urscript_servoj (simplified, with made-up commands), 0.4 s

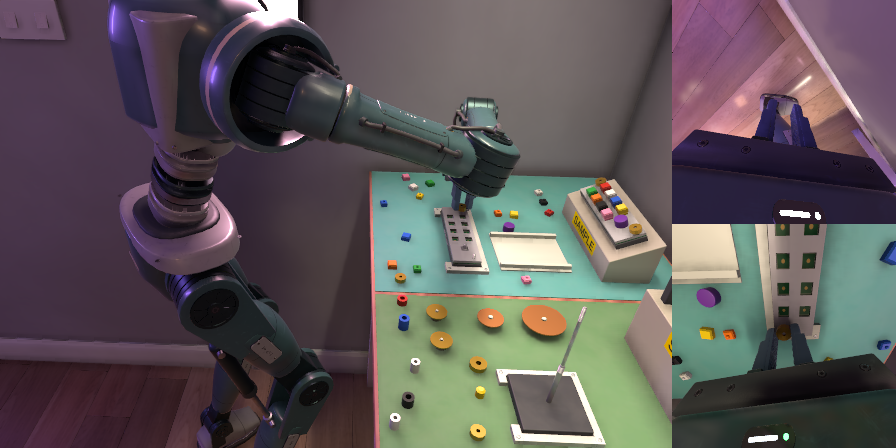R joints 66 34 -81 81 -109 82 161, 510 -178 841, 0 0 -100, -92 40 0, 20. L joints 7 1 147 28 164 23 138, -7 320 404, -3 -1 -100, 100 1 -3, 21. Torso joints 428. Base. Camera -250 -831 1454, 45 68 -57, 84 -54 1
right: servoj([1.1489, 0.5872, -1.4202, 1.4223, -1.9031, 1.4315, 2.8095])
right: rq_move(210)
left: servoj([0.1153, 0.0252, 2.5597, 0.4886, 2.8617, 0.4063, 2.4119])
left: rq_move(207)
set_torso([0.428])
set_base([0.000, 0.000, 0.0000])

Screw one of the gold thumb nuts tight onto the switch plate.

right: rq_move(175)
set_base([0.000, 0.000, 0.0003])
